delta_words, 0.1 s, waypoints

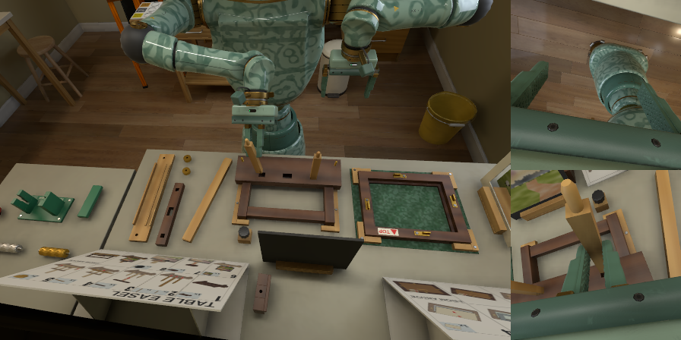R -48 568 461, -8 70 -70, -98 9 20, 17. L 215 540 642, 0 100 0, -99 0 12, 110. Base. Camera 1584, -6 81 58, 100 8 0

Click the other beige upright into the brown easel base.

R right 15 down 3 away 5 tipaway 1 ccw 5 tipleft 4 close 17 L left 1 tipaway 0 B500500500
